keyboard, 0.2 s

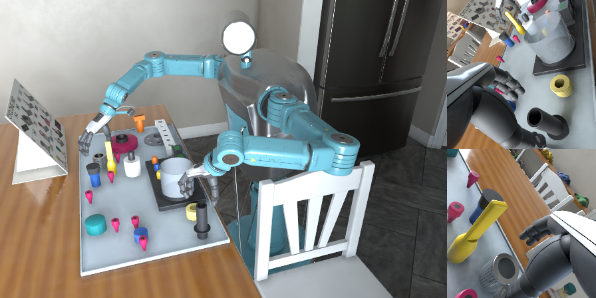R -474 718 1288, -8 99 -9, -66 -12 -74, 89, tips 15 -5 124, 22 98 125, 4 99 125. L -63 655 896, 0 100 0, 85 0 -53, 70, tips 15 -5 124, 21 -89 125, 4 -89 125. Base. Camera 804, 0 49 87, 100 0 0

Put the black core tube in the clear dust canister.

L> f18 x19 thumb 0 -10 0 index 0 10 0 middle 0 9 0
